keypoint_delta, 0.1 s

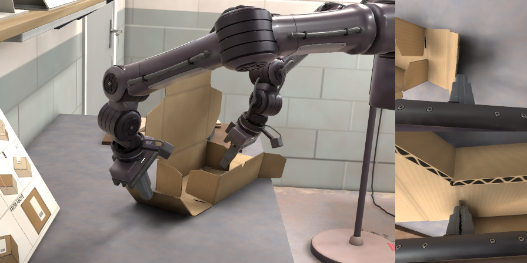R 103 525 1645, -42 87 24, -49 0 -87, 2. L -84 493 1301, 25 87 43, -44 49 -75, 0. Base. Camera 1412, 1 26 97, 100 -5 0

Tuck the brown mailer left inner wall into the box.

R498512502501503491506503499 L500505507514487520513483518 B500500500
